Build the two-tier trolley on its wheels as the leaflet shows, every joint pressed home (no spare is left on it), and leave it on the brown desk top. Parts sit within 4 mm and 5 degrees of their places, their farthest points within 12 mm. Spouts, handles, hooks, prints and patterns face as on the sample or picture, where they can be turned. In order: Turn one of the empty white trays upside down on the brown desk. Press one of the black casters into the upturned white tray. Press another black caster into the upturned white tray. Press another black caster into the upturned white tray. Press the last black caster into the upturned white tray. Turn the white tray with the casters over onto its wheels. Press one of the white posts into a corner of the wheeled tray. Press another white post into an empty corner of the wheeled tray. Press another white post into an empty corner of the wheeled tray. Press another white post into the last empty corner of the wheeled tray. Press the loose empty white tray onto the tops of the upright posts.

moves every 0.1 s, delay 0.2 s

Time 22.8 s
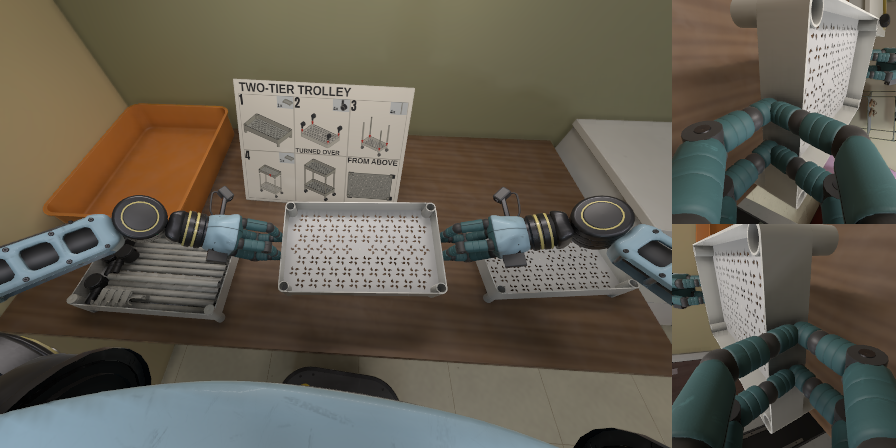C556 R553612311415551513553583519000t519503627i519513633m481511632r481502626e626572234 L474613312585551512553418480000t519497626i519489632m481489633r481496626e377567251 E508556

R511485500523496510500t500499501i500485494m500487495r500500501 L515483503523506489500t500496498i500523488m500525487r500491495
R511486500523496509500t500499500i500484493m500486494r500502500 L515485503523507489500t500495497i500524487m500526486r500490494
R510488500523496508500t500501499i500482492m500484493r500503499 L515486504523507489500t500494497i500525486m500527485r500488493
R508488500524495508500t500502499i500482492m500483492r500505498 L514488504523508490500t500492496i500526485m500529484r500487492
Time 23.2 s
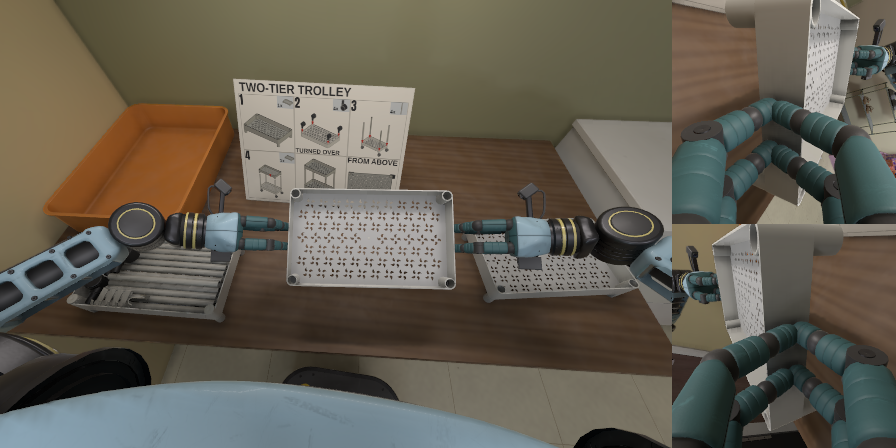C556 R557607312410539521544581539000t519503628i519513633m481511632r481501627e627567229 L477607313590540518543420459000t519498627i519489632m481488633r481497627e380576244 E508556

R507489500524495508500t500504498i500481491m500482491r500506497e496515496 L514489505522509490500t500495498i500523488m500525487r500490494
R506490500523495507500i500480490m500481491r500508496e494522495 L513489506522510491500t500501500i500513494m500515493r500499499
R506492500523495506500t500506498i500479490m500480491r500509496e491529495 L513491506522510491500t500505502i500506497m500509496r500505502
R505492499523494506500t500507497i500478489m500479490r500510495e488535496 L513491506523511491500m500508497
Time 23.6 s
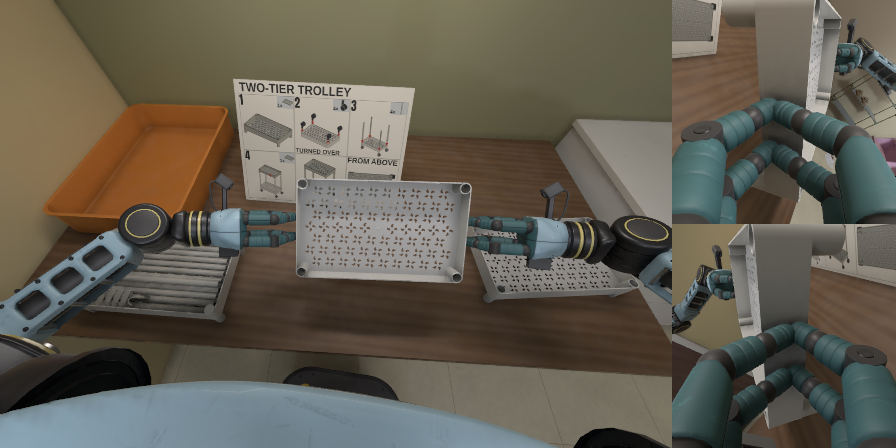C556 R562602312406523526534569564000t519501628i519511632m481510632r481500627e627567226 L481603315596523518529431433000t519499627i519489632m481489633r481497627e385587242 E508556

R503493499523493505500t500508496i500477488m500478489r500511494e485539498 L513493507522511492500t500503501r500503501
R502494499523493505500i500476487m500477487r500512493e483540501 L512493507522512492500t500497499i500513494m500515493r500493496
R500495500523493504500t500509495i500475487m500476487r500513493e481539504 L511495508522512493500t500486492i500529482m500531481r500477485
R499496500523493503500t500510495i500474486m500475486r500514492e480537506 L511495508522513493500t500483491i500531480m500533479r500474482
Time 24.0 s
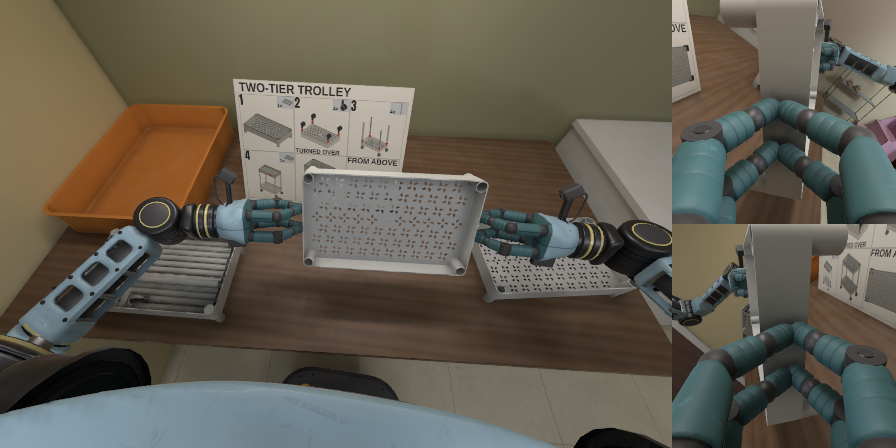C556 R565600313404513525528554580000t519501629i519511632m481509632r481500627e624576225 L483600318598513512517446417000t519502628i519490631m481490632r481502629e392597244 E508556

R498497500522493502500t500510494i500473485m500474485r500515491e480534509 L510497508522513494500t500483490i500531479m500533478r500474481
R497498500522493501500t500511493i500472484m500473484r500516490 L510497508522513494500t500483490i500532478m500534477r500473481
R495499499522493500500t500512493i500471483m500472483r500517489 L509498508521514495500t500482489i500533477m500535476r500472480
R493499499522493499500t500509495i500474486m500476486r500514492 L509499508521514495500t500481489i500534476m500536475r500471479
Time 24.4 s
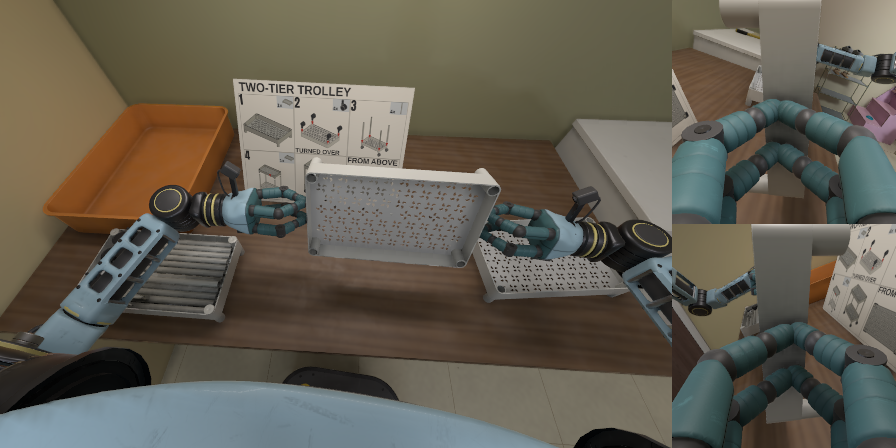C556 R567598313402503520520530594000t519501628i519510632m481509632r481500627e619588226 L485598321600504499500471404000t519501628i519492630m481492631r481501628e399603251 E508556

R492500499522493498500t500503498i500484492m500485492r500505497 L508500508521514495500t500480488i500535475m500537474r500470478
R491501499522493497500t500496501i500494498m500496498r500495502 L508500508521514496500i500536474m500538473r500469477
R489502499522493496500i500495498 L507501508522515496500t500485491i500529481m500531480r500476483
R488503499522493495500t500498501m500498499r500498501 L507501507522515497500t500491495i500521488m500522487r500484490
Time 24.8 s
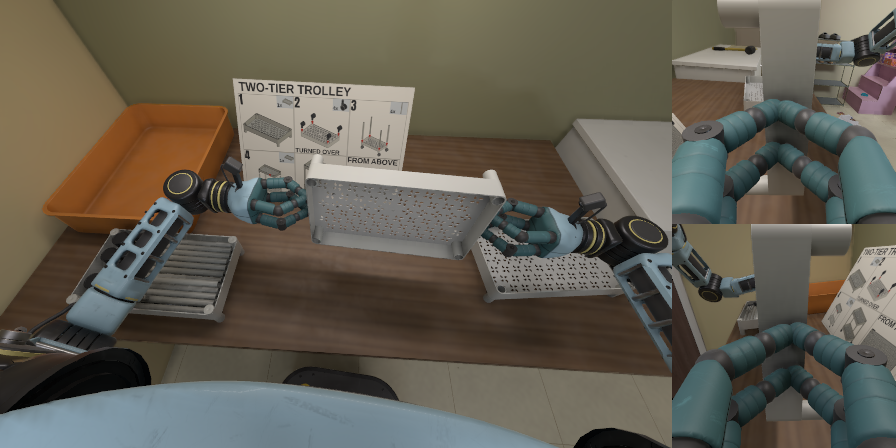C556 R568598313401500515514508599000t519500628i519510631m481508631r481499627e615593229 L486598324599501487487492401000t519501628i519492630m481492631r481501628e405606260 E508556

R487504499521493494500i500497499 L506502507522514497500t500497499i500511495m500513494r500493496
R486504499521493493500i500499500r500502499 L505503506522514498500t500503501i500502499m500504499r500501500
R485505499521493492500t500507497i500492497m500493497r500510495 L505504505522514498500i500501499m500503499r500501500
R484505499521493492500t500518489i500476485m500477485r500527483 L504505504522514498500t500501500m500502499
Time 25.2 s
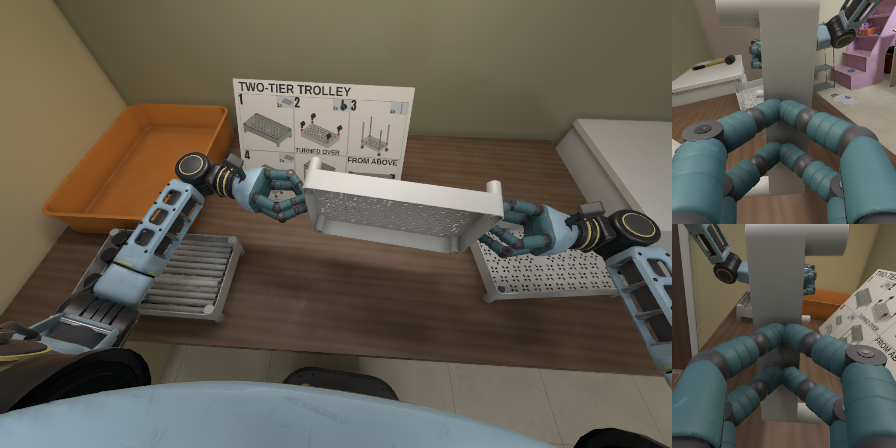C556 R567599312400502507506481598000t519494630i519506629m481505629r481492630e613596232 L486599328595503470470520407000t519503629i519493630m481493630r481503629e411605270 E508556

R484506499521493491500t500524484i500469478m500471478r500534475 L503505503522513499500i500498501
R483507499521494490500t500524484i500469477m500470477r500535474 L502506503522512499500t500499499m500498501r500496498
R482508498521494489500t500525484i500468477m500470477r500535474 L501507502523512500500
R481508498521495489500t500500502i500504504m500503504r500501502 L500508501523511500500t500498499i500496502
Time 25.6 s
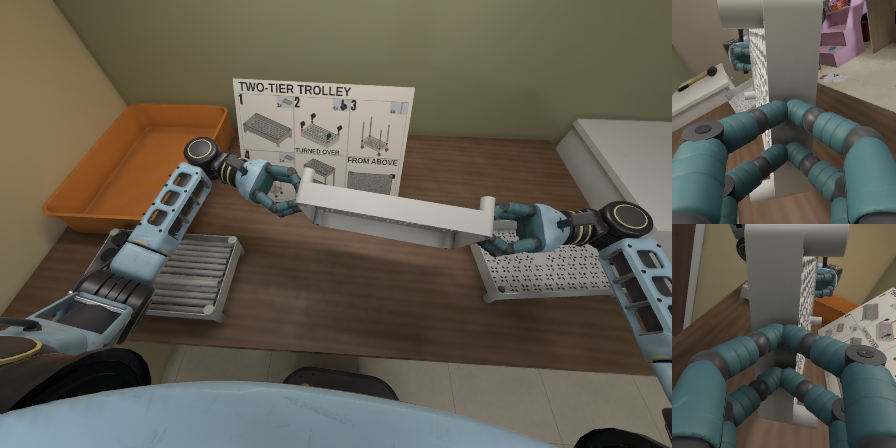C556 R564601312400510501496458590000t519495629i519504627m481502628r481493629e611597235 L485601330590511458458542420000t519508630i519496627m481497628r481509631e415603278 E508556

R480509498520495488500 L499509501524511500500
R480510498520495487500i500503504r500503501 L498509500524510500500i500494503r500495498e498489511
R479511497520495487500t500504500i500502504m500503503r500507499 L497510499524510501500t500498499m500495503e493487509
R478512497520496486500i500502503r500507498 L496511498524509501500e491489506
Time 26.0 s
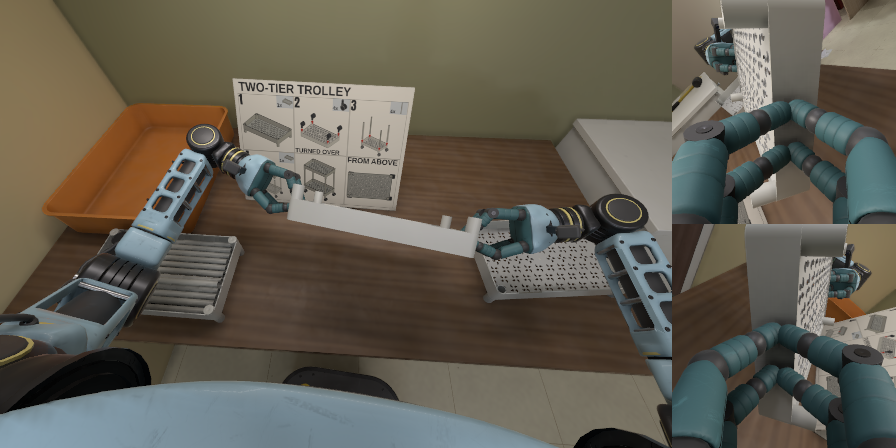C556 R560604311403522498485439578000t519492632i519503628m481501629r481489633e610597236 L482604331584523452449561440000t519509630i519498626m481498626r481510631e417600283 E508556

R478513497520497486500t500516492i500490494m500488493r500524487 L495513498524509501500e492493502
R478514496520497485500t500528483i500475482m500473480r500540473 L495514497524508501500i500492504
R478515496520497485500t500535475i500467471m500465468r500547459 L494515496524507502500t500497499r500494498
R478515496520497485500 L493516495525506502500m500493504r500495498
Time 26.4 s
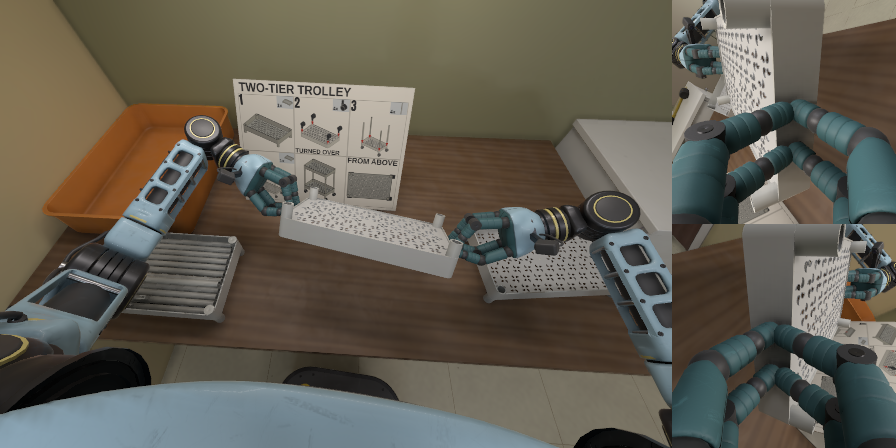C556 R556608310407535499472428563000t519490633i519500628m481499628r481489633e611597235 L479608332580536451443572461000t519511630i519499625m481499626r481511631e414596286 E508556

R478516496520498485500r500546460 L493517495525506502500i500491504
R479518496520499485500t500531480i500472477m500470475r500543466 L493519495525505502500
R480520496520500485500t500528484i500476483m500474481r500539472 L495520494525504502500t500498500
R481522497519500485500t500524487i500481488m500479486r500535478 L496523494525503502500m500492504
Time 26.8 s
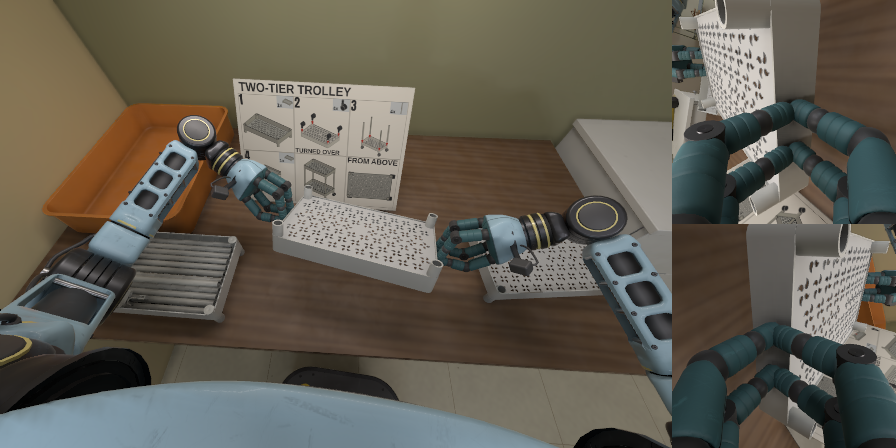C556 R551614309415553506454422542000t519491632i519499626m481497627r481490633e611597232 L475614332575552459439579489000t519511630i519499625m481500625r481511631e409596283 E508556

R483527497518500486500t500521489i500486492m500484490r500530482 L498528493523502502500
R485533497515500487500t500517492i500492496m500489494r500524487 L499534493520502502500t500497499i500490505r500495498
R488536498511500491500t500513495i500498500m500495498r500518492 L502536494513502502500
R491535499t500511496i500501502m500499500r500515494 L504535496507501501500m500490505
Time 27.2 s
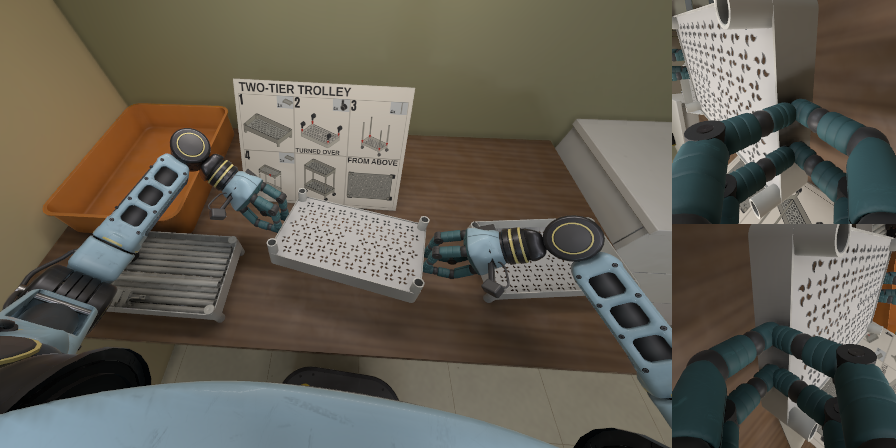C556 R547623308425564518441424525000t519491632i519498626m481497627r481490633e612597227 L471623332572564473437576512000t519511631i519501624m481501624r481512631e404596277 E508556

R493530500i500500502m500497500r500516493 L506531497
R494525500t500513495i500499501m500496499r500518492 L506525496m500489505r500495498
R494516499t500514494i500498500m500495498r500520491 L506516496t500497499i500488506
Rt500515493i500497499m500494497r500521490
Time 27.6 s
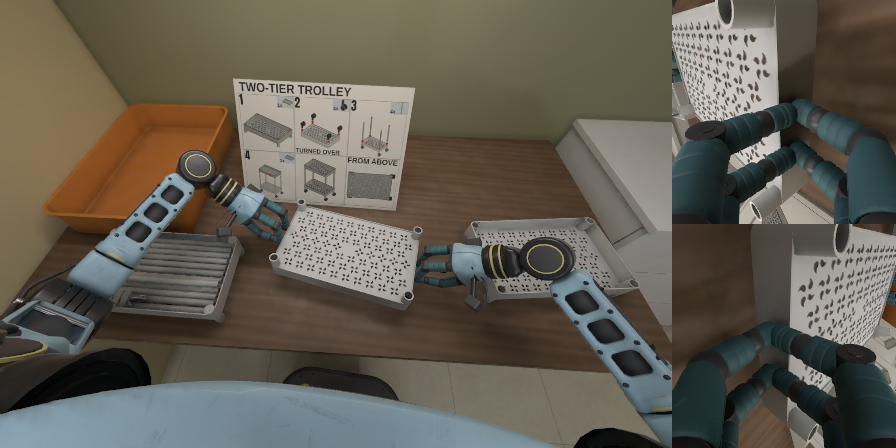C556 R546634308429567522436426520000t519490633i519498626m481497627r481488634e610599224 L471634331571567478436574519000t519512631i519501623m481502624r481512631e403599272 E508556

Rt500516493i500496498m500493496r500522489
Rt500517493i500495498m500492496r500524489
Rt500518492i500494497m500491495r500525487 L506501497
Ri500492496m500490494r500526486 Lt500498499
Rt500519491i500491496m500489494r500527486 Lr500496498
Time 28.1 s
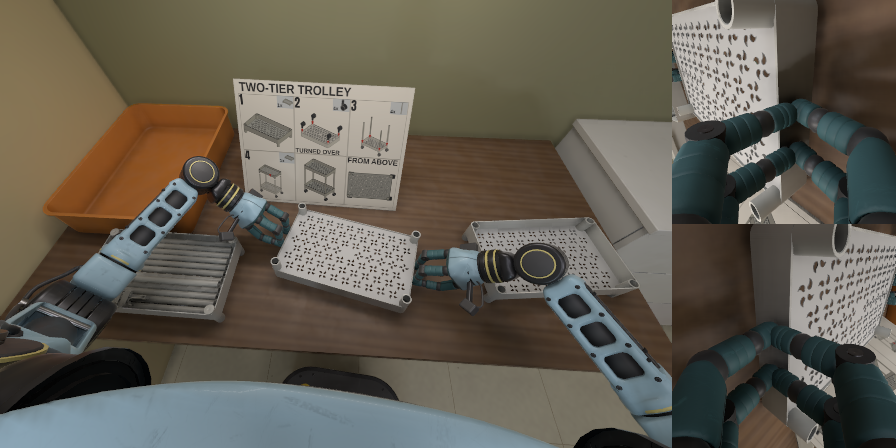C556 R545637308429567522436426520000t519490633i519498626m481497627r481489634e609600223 L471637331571567478436574520000t519512631i519501624m481501624r481512631e404599272 E508556

R495503500t500520490i500490495m500488493r500528485 L506504496501500499500
R495507500502501500500t500521490i500489494m500487492r500529484 L506507496502500499500m500489505
R495509500t500522489i500488493m500486491r500530483 L506509496503500498500
R495508500503501500500t500519491i500491496m500488494r500527486 L506509497
R498506499t500515493i500497499m500494497r500521490 L502507498
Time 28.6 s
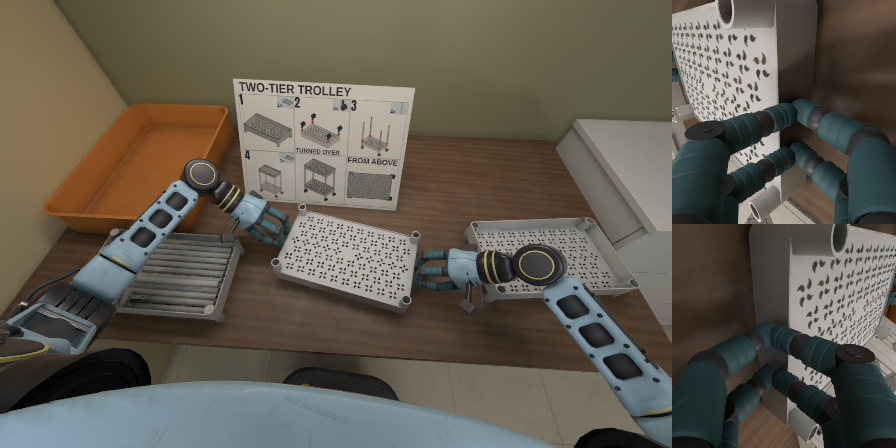C556 R546638308429567522436426519000t519490633i519497626m481497627r481489633e609600223 L471638331571567479436574520000t519512631i519501624m481501623r481512631e404600271 E508556

R502504498t500512495i500501501m500498500r500516493 L498505499
R507504496t500509496i500503502m500501501r500513494 L493503501t500500499i500486506m500487506r500499499
R511502495500500500500t500502497i500509503m500508502r500505496 L490502502501500500500t500505500i500484506m500484506r500505500
R512500495t500496499i500513504m500514503r500498498 L488500503t500509501i500484505m500484505r500509501
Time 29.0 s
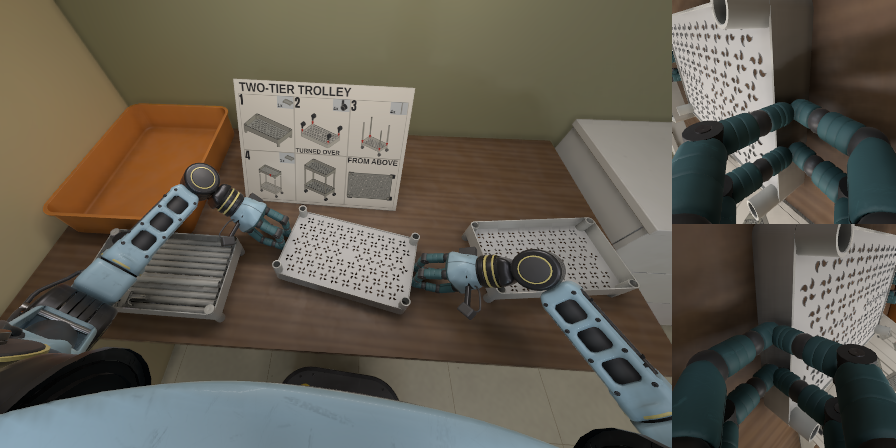C556 R546640308430567524436426518000t519490633i519499627m481498628r481489633e609600222 L470640331572567480437574522000t519511630i519498625m481498625r481511630e404600271 E508556

R511497495t500495499i500512503m500513501r500496498 L488497502t500507501m500490503
R509489496t500495500m500509501r500495500 L491489501t500503501i500496501m500496501r500504501
R506481497 L494480501t500499500r500501500
R503481498 L497480500i500502500m500501500r500499500
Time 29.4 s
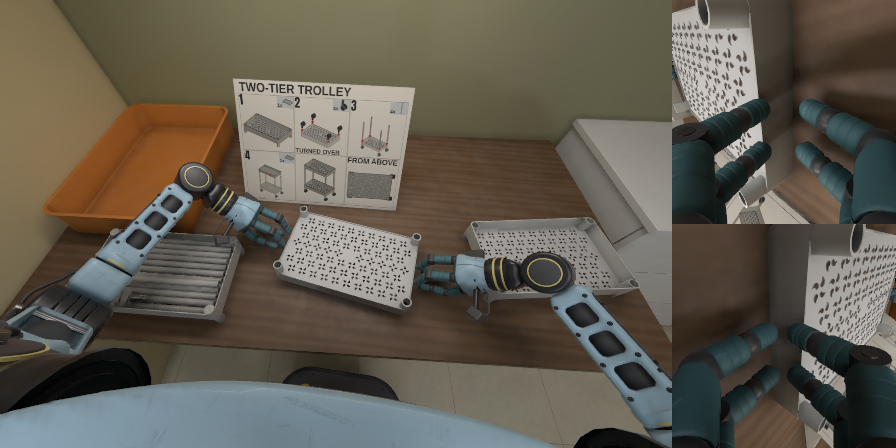C556 R550640306430567524436426518009t519487631i519512630m481512631r481488631e610598220 L466640332572567480437574522021t519519631i519482631m481482631r481518631e403600270 E508556

R501488499 Lt500498500m500502500r500498500
R500495499 Lt500498500i500502500
Lr500498500
Li500501500m500501500
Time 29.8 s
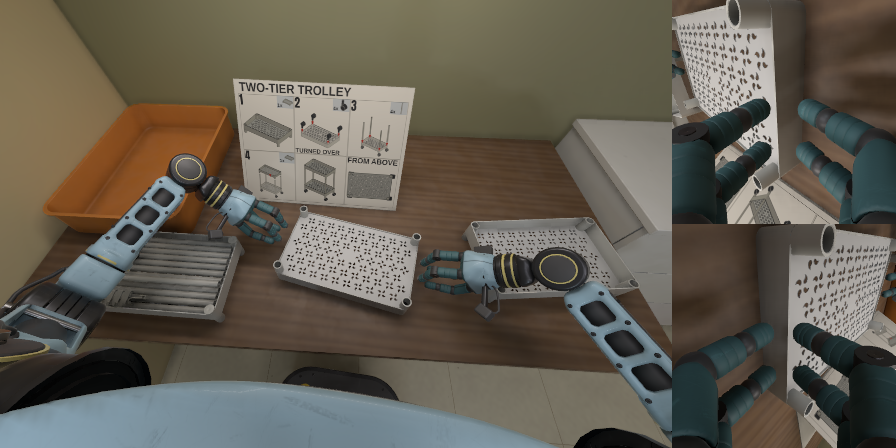C556 R551635306430567524435426518013t519485631i519514631m481515631r481486631e612596219 L465635333572567481437574522018t519517631i519483631m481483631r481517631e401598271 E508556

Lt500499500i500501500
R500495500 L499495500i500501500m500501500r500499500
R500483500500501501500 L499483500500501500500
R501474502498504502500t500490500i500510500m500510500r500490500 L500468501501502500500t500510500i500490500m500490500r500510500
R501472504495509505500t500479500i500522500m500522500r500478500 L500453502503504499500t500511500
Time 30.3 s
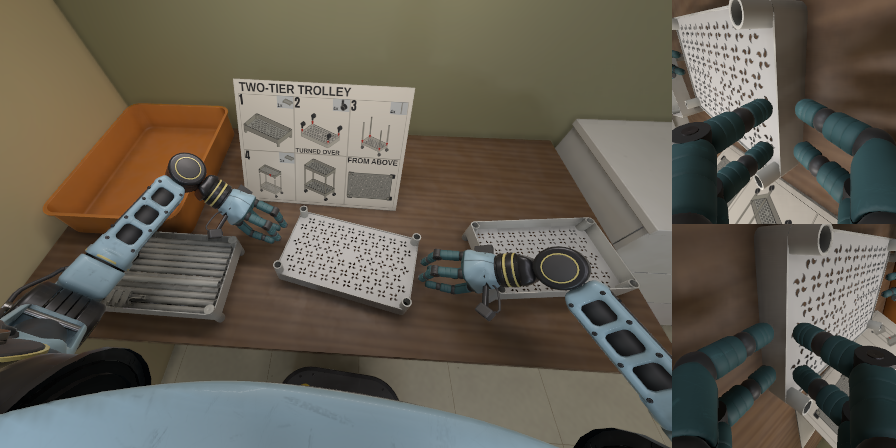C556 R551634306430567524436426518013t519485631i519514631m481515631r481486631e612596219 L465634333572567480437574522015t519516631i519484631m481484631r481516631e401598271 E508556

R502477507492514508500t500474500i500527500m500527500r500473500 L500452502r500509500
R502483509491517509500 L500470499500500499500m500496500
R503486511490518510500 L500490496497497500500
R502488511490519510500 L500501496
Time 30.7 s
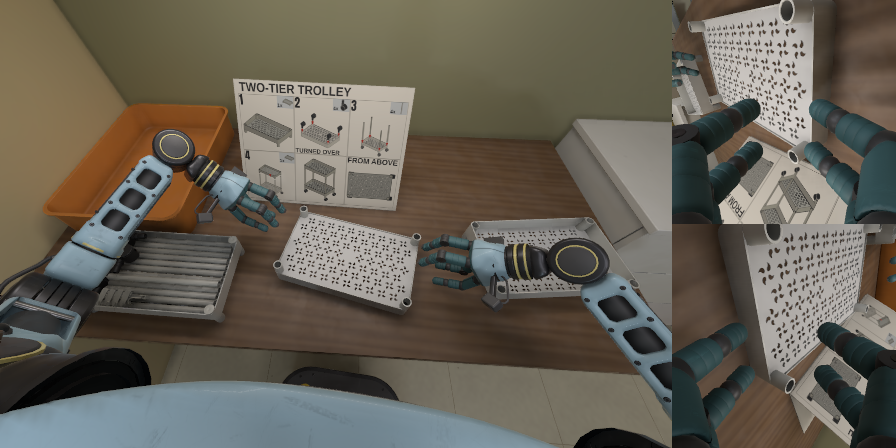C556 R552625308429564528442424529057t519463631i519535631m481536632r481465632e614594220 L465620334571567480438574526034t519526631i519475631m481475631r481525631e400595273 E508556

R502488511490519511500
R502489511490519511500
R503489511490519511500
R504489510490519510500
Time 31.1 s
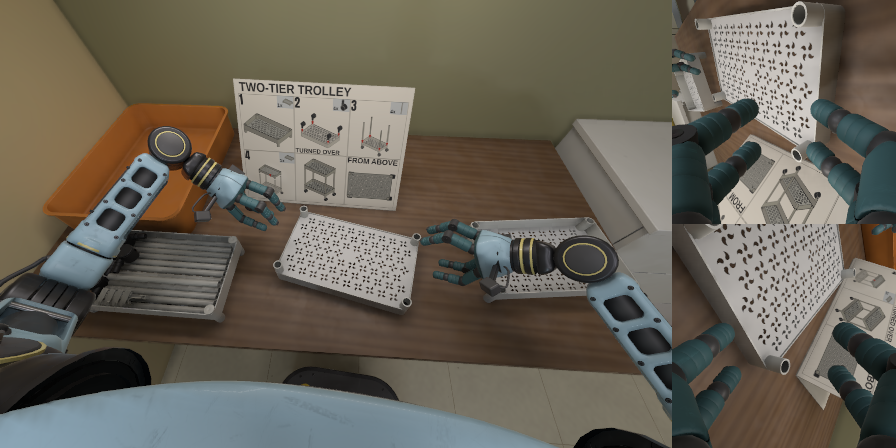C556 R552621312429560536460423549069t519457631i519543631m481543631r481457631e613595219 L465619333572567480437574522036t519526631i519474631m481474631r481526631e399594273 E508556

R504489510490519510500
R505488509490518511500
R506488509491518511500
R507488509491518511500
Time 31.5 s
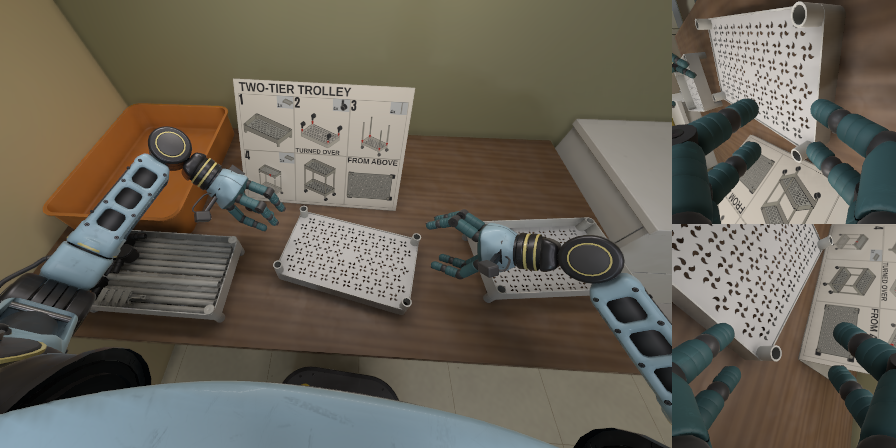C556 R554618316431557544482426565069t519457631i519543631m481543631r481457631e612596218 L465619333572567480437575522036t519526631i519474631m481474631r481526631e399594273 E508556

R507489508491519511500
R508488508490519512500
R509489507490518512500
R510488507491518512500
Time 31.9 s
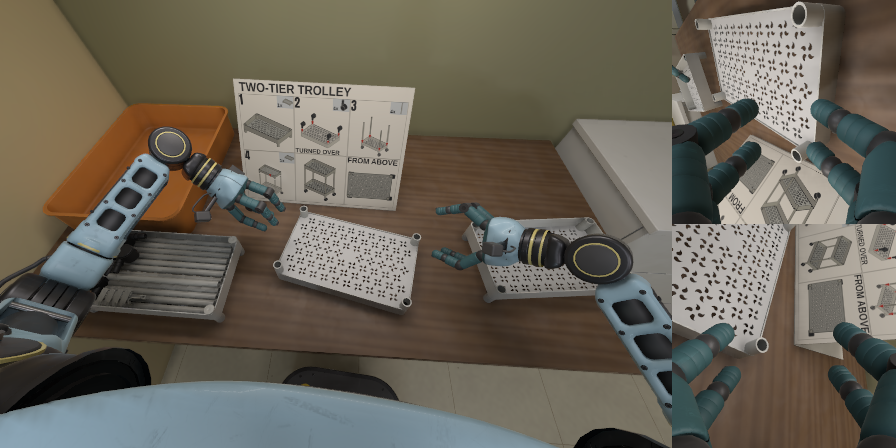C556 R556614319433554552503432574069t519457631i519543631m481543631r481457631e611597217 L465620333572567480437575522036t519526631i519474631m481474631r481526631e399594273 E508556

R511489507491518512500
R512488506491518512500
R512489506491518512500
R513489505491518513500
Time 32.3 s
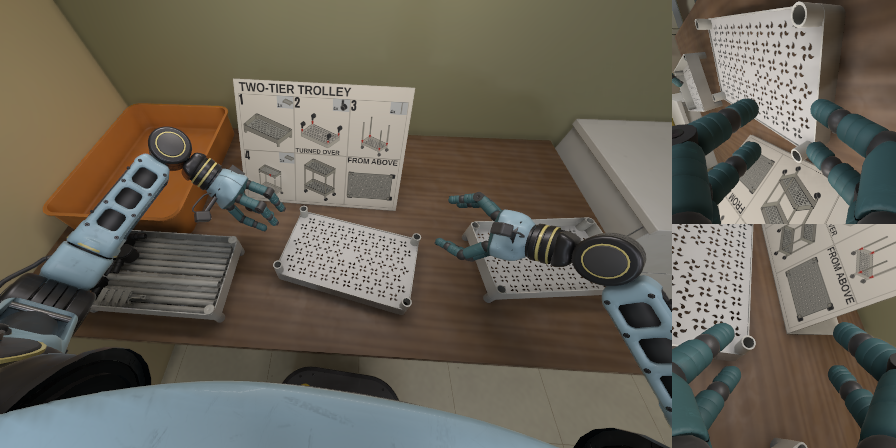C556 R560610323439551560531445578069t519457631i519543631m481543631r481457631e610598216 L465620333572567480437575522036t519526631i519474631m481474631r481526631e399594273 E508556

R514489505492518513500
R516488504492518513500
R518488504492517514500
R521488502492517514500
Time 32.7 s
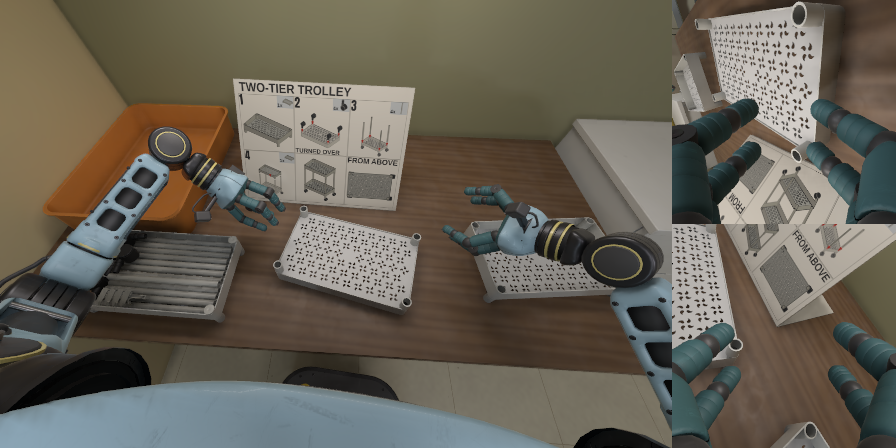C556 R564606325445549567554459574069t519457631i519543631m481543631r481457631e609599215 L465620333572567480437575522036t519526631i519474631m481474631r481526631e399594273 E508556

R525489501493517515500
R528488499494517515500
R531488497495517516500
R533489496495516516500
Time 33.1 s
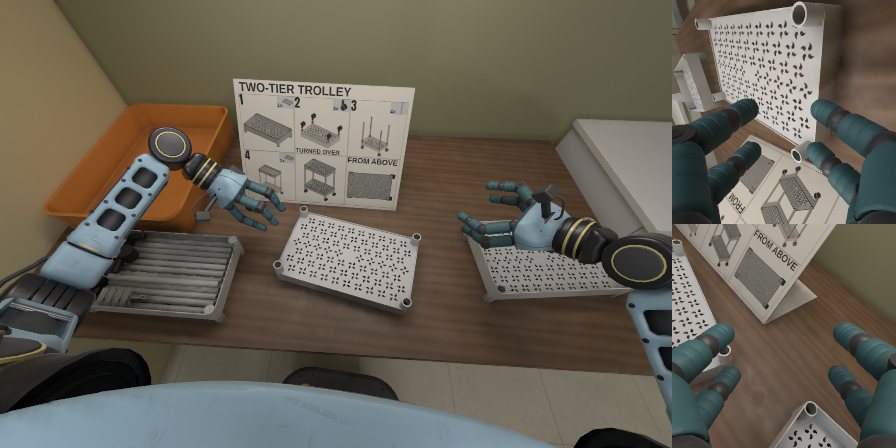C556 R572602326451547573573476564069t519457631i519543631m481543631r481457631e607600214 L465620333572567480437575522036t519526631i519474631m481474631r481526631e399594273 E508556

R532490495496515515500
R528492496497512512500
R521494496498509509500
hold
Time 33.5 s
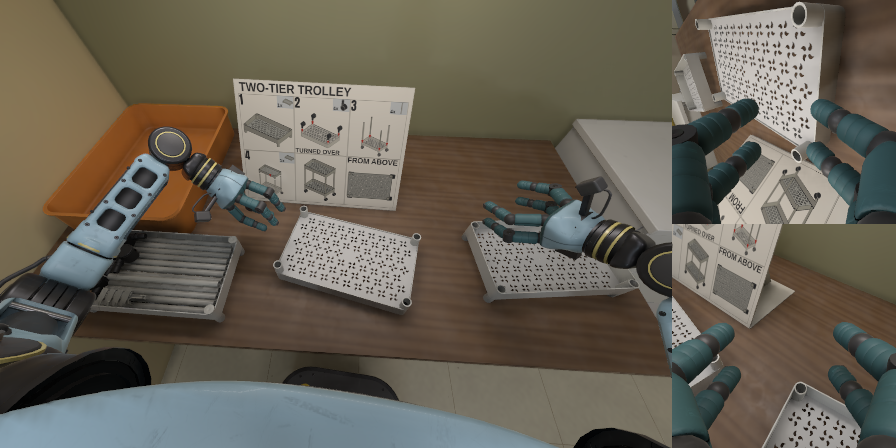C556 R582599325456543579586494551069t519457631i519543631m481543631r481457631e604602210 L465619333572567480437575522036t519526631i519474631m481474631r481526631e399594273 E508556

hold
R501499499
hold
hold
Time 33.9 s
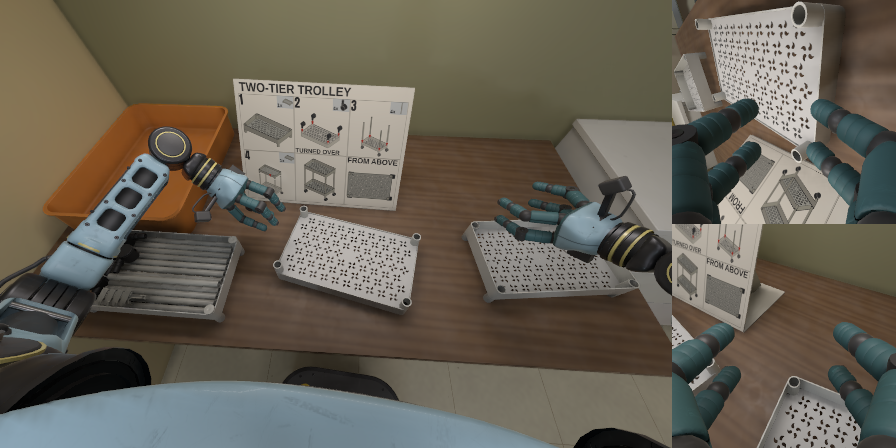C556 R587598325459541581589500545069t519457631i519543631m481543631r481457631e603602209 L465620333572567480437575522036t519526631i519474631m481474631r481526631e399594273 E508556

R500498499e503496499 L500499499
R500495499e503492499 L500495499e499493501
R500488499e502487500 L500488499e499487501
R500481499e501481500 L500480499e499480501
R500474499e501476501 L499473499e500476501
R500467499e503472502 L499467499e500473502
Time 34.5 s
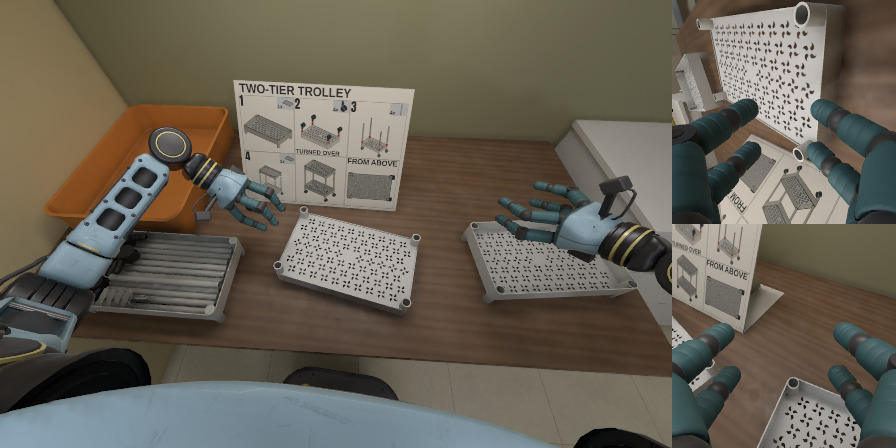C556 R587597325459541581589500545069t519457631i519543631m481543631r481457631e603602209 L465619333572567480437575522036t519526631i519474631m481474631r481526631e399594273 E508556

R500468499e502472502 L500468499e500472501
R499470499e501472501 L500471499e500472501
R499473499e500473501 L500473499e501473501
R499473499e500473501 L500473499e501473501
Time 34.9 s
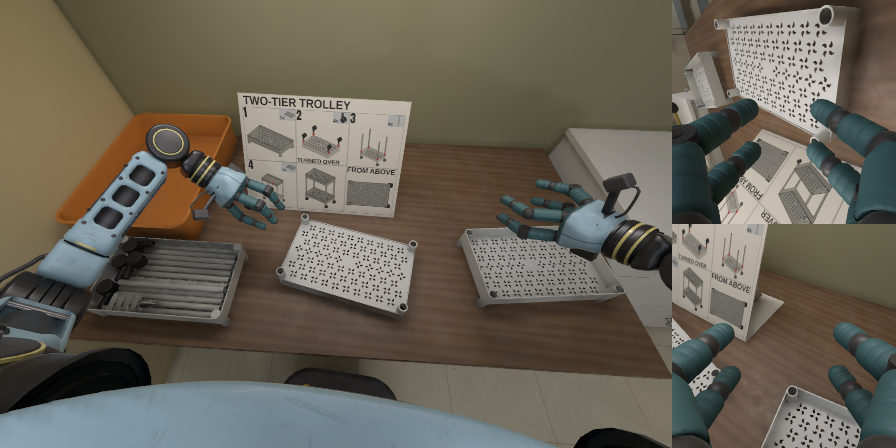C556 R587596325459542581589500546069t519457631i519543631m481543631r481457631e604601209 L465618333572567480437575522036t519526631i519474631m481474631r481526631e399594273 E508556

R500472499e500473501 L500473499e501473501
R500472499e500473501 L500472499e501473501
R500473499e500473501 L500473499e501473501
R500472499e500473501 L500472499e500473501
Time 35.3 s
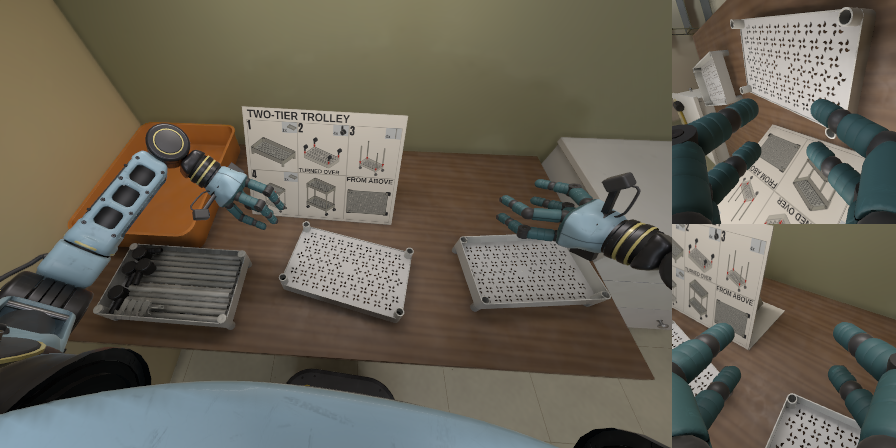C556 R587596325459542581589500546069t519457631i519543631m481543631r481457631e604601209 L465618333572567480437575522036t519526631i519474631m481474631r481526631e399594273 E508556

R500472499e500473501 L500472499e500473501
R500473499e500473500 L500473499e500473501
R500473499e500473500 L500473499e501473500
R500475499e500473500 L499475499e501473500
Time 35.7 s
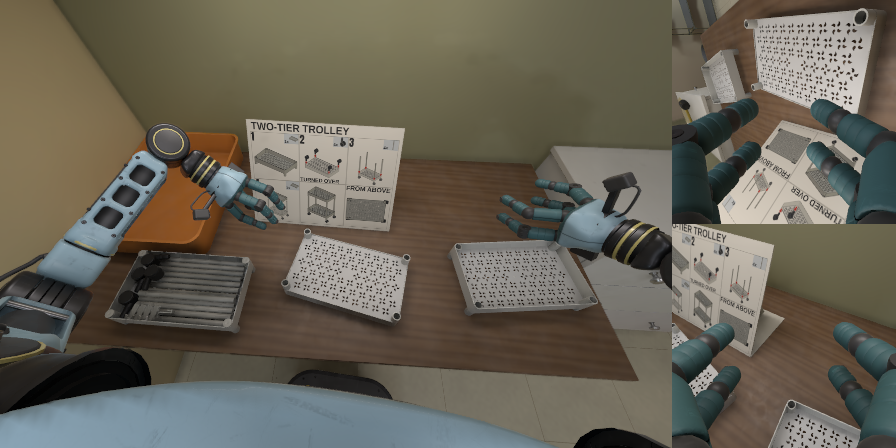C556 R587596325459541581589500545069t519457631i519543631m481543631r481457631e604601209 L465618333572567480437575522036t519526631i519474631m481474631r481526631e399594273 E508556

R500478499e498474499 L499478499e501474500
R500484499e498480499 L500484499e501480500
Le501489500
hold
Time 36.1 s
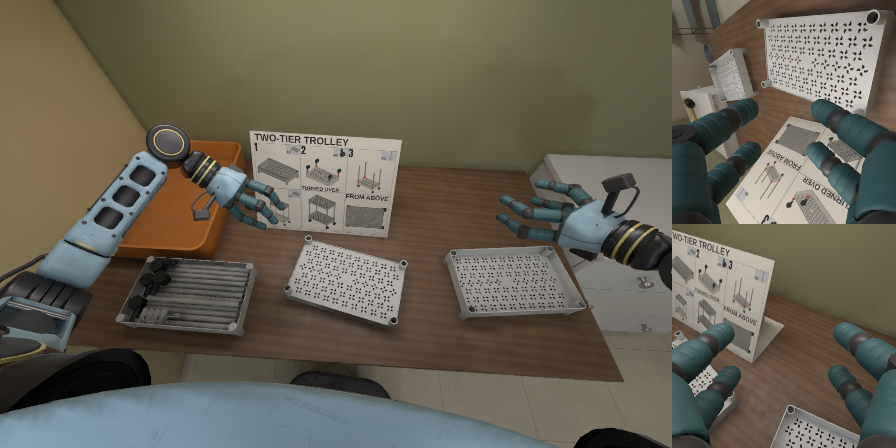C556 R587597325459541581589500546069t519457631i519543631m481543631r481457631e604601209 L465618333572567480437575522036t519526631i519474631m481474631r481526631e399594273 E508556

hold
L492500499501497503500
R499499498 L484501500501493505500
R499499498 L474503500502488509500
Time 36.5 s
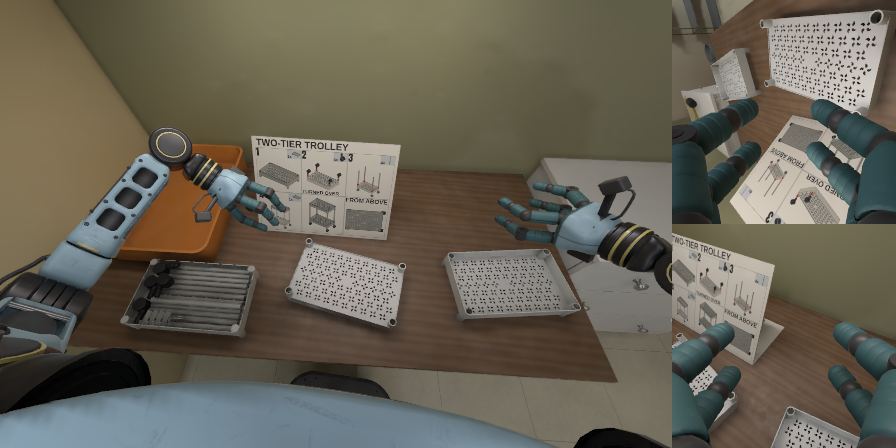C556 R587598325459541581589500545069t519457631i519543631m481543631r481457631e603602209 L465620333572567480437575522036t519526631i519474631m481474631r481526631e399594273 E508556

L467504500502484511500
L462505500502481512500
L460506500502480513500
L460506500502480513500
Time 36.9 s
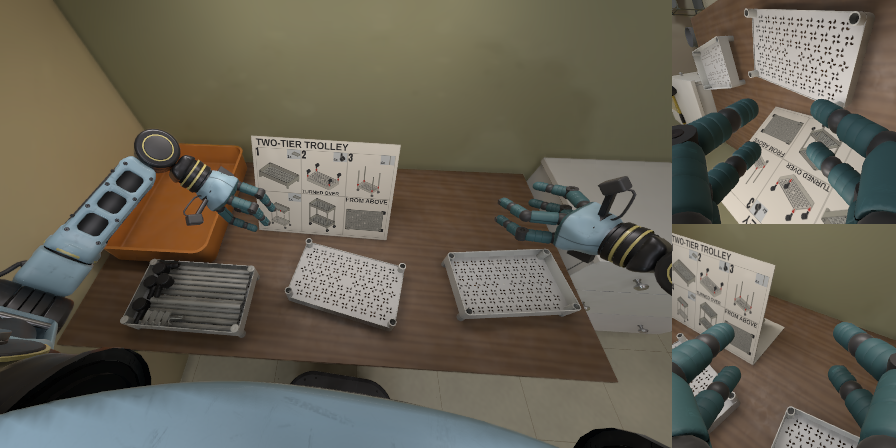C556 R587598325459541581589500546069t519457631i519543631m481543631r481457631e603602208 L458621333568573489429569515036t519526631i519474631m481474631r481526631e394591268 E508556

L460506500502481513500
L460507499501481514500
L459508498500481514500
L459510497499481514500
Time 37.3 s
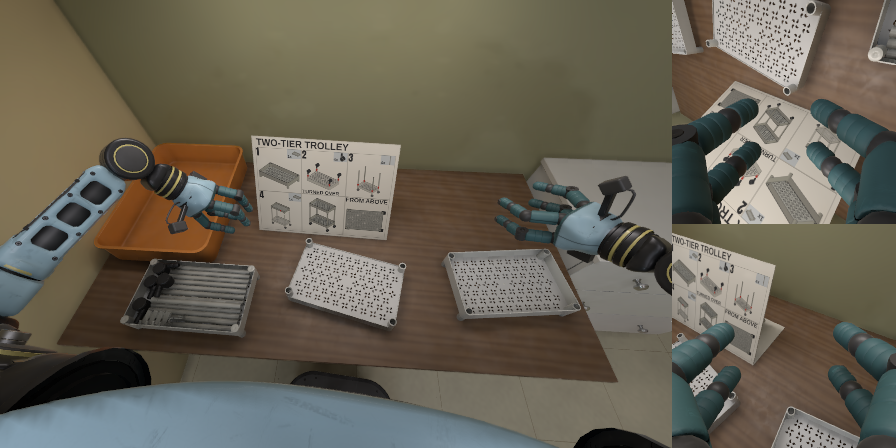C556 R587598325459541581589500546069t519457631i519543631m481543631r481457631e603602209 L445623334557582505418557499036t519526631i519474631m481474631r481526631e386584260 E508556

L458511495497481514500
L458513492495481514500
L458514490493482514500
L458516488492482514500
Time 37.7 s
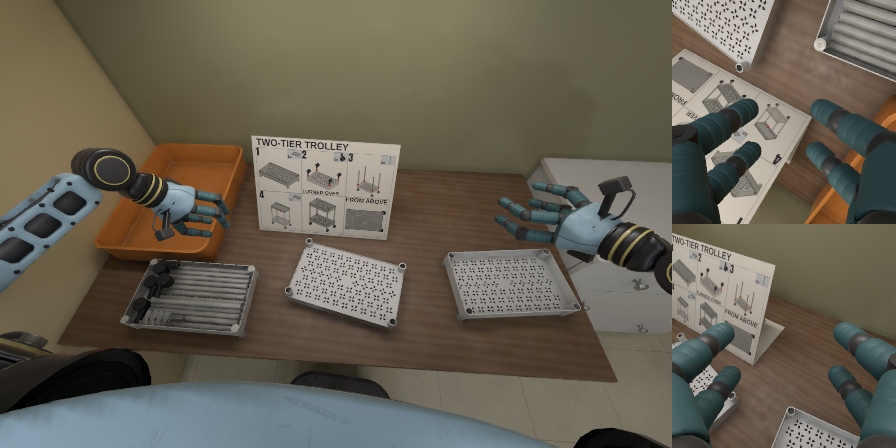C556 R587598325459541581589500546069t519457631i519543631m481543631r481457631e604602209 L430627334541590515412544479036t519526631i519474631m481474631r481526631e381578254 E508556

L458517487490483513500
L458518485488483512500
L459519483486483511500
L459520482485484511500
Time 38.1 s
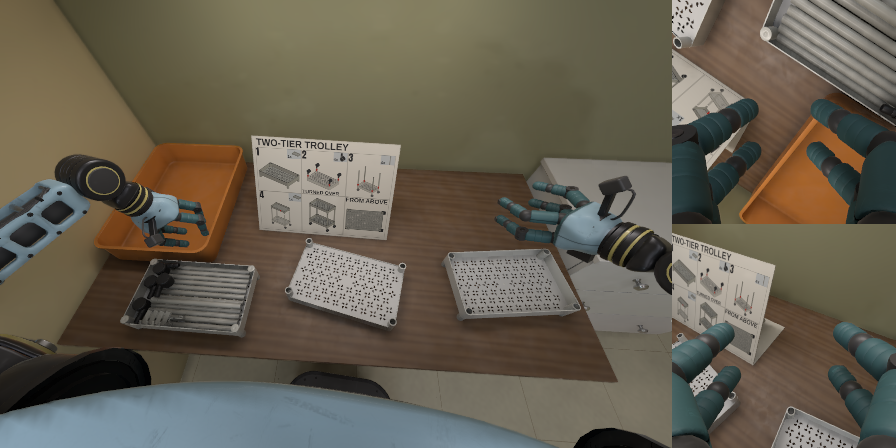C556 R587598325459541581589500546069t519457631i519543631m481543631r481457631e604602209 L416632330524596514414527458036t519526631i519474631m481474631r481526631e379575250 E508556

L460521481485484511500
L460521481485485511500
L461522480485485510500
L463528482486486510500
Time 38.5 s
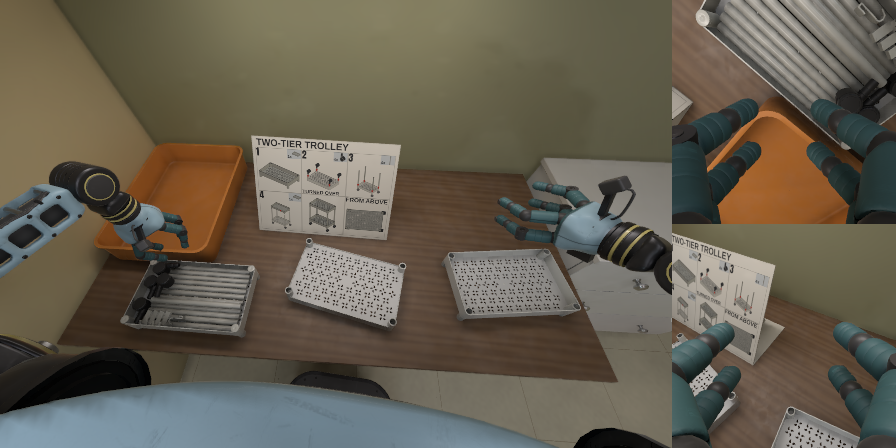C556 R587598325459541581589500546069t519457631i519543631m481543631r481457631e604602209 L404638326512599503420511441036t519526631i519474631m481474631r481526631e379572251 E508556

L468534484487487509500
L478537489491491506500
L489533494
L497522497
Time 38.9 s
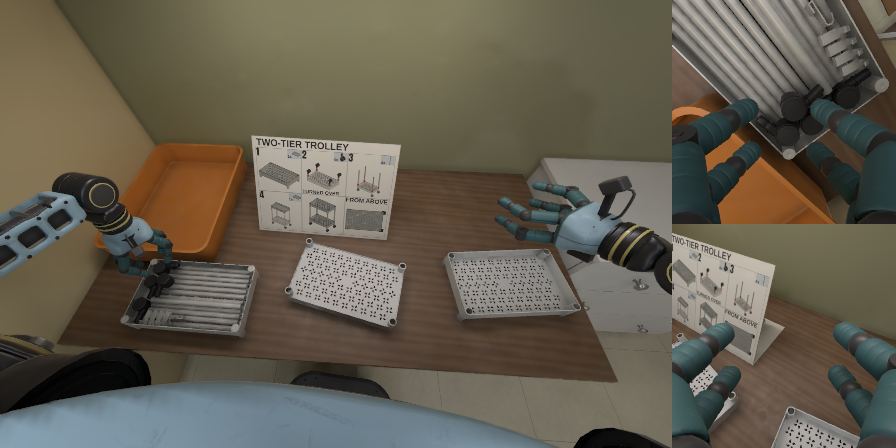C556 R587598325459541581589500545069t519457631i519543631m481543631r481457631e604602209 L389648319501599485433490427036t519526631i519474631m481474631r481526631e379572254 E508556

L500511498500500501500
hold
hold
hold
